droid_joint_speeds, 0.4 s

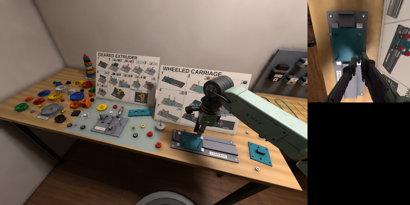R joints 77 98 -78 122 -77 95 -44, 612 -104 56, 0 0 -100, 100 0 0, 11. Torso joints 604. Base. Camera 238 21 522, 73 18 -65, 24 -97 0

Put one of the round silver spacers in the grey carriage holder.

[0.00, -0.03, -0.05, 0.02, -0.05, -0.03, 0.00, 0.94, 0.000, 0.000, 0.000, 0.000]
